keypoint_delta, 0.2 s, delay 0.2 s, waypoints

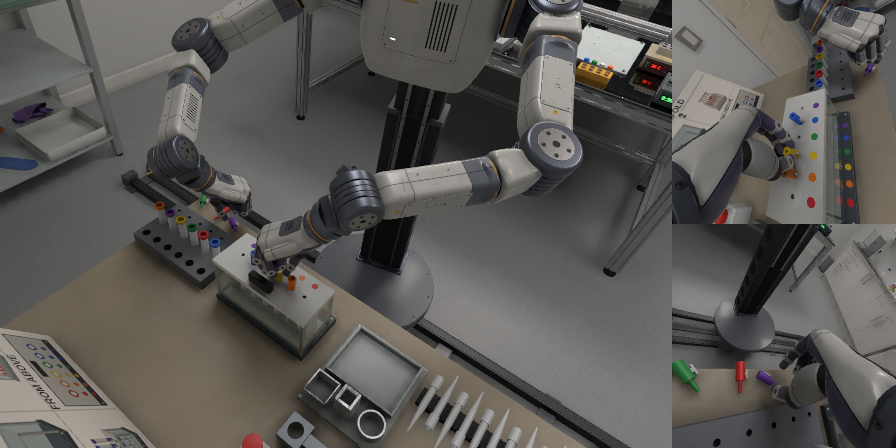R -169 748 759, 1 100 0, 91 -1 41, 13, tips 15 27 125, 15 66 125, 6 44 75, -10 41 66, -21 39 59. L -43 640 518, -5 100 -4, 99 5 -10, 6, tips 15 -35 124, 24 -56 126, 6 -56 125, -10 -43 56, -22 -42 51. Camera 1593, 6 71 70, 100 -9 0

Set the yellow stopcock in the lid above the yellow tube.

R500499499496500499504500503t500500500i500501500m500500499r500500500l499500500 L500489502512501498491500501t500505500i500495500m500495500r500500500l501501501
